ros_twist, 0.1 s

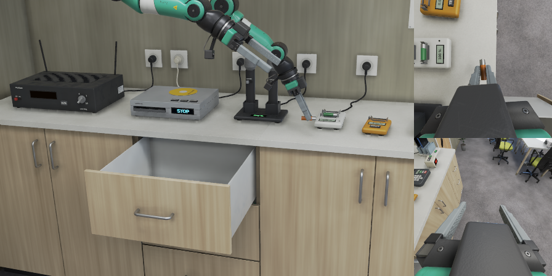R 191 -199 602, 83 0 -56, 0 -100 0, 80. L 200 229 331, 43 7 -90, 15 -99 0, 13. Base. Camera 588 -1586 916, -37 87 -34, 93 38 -4

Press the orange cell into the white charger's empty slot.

right_twist: {linear: {x: 0.000, y: 0.000, z: 0.000}, angular: {x: 0.00, y: 0.00, z: 0.00}}
right_gripper: {position: 0.080}
left_twist: {linear: {x: 0.000, y: 0.000, z: 0.000}, angular: {x: 0.00, y: 0.00, z: 0.00}}
left_gripper: {position: 0.000}
cmd_vel: {linear: {x: 0.099, y: 0.065}, angular: {z: -0.34}}
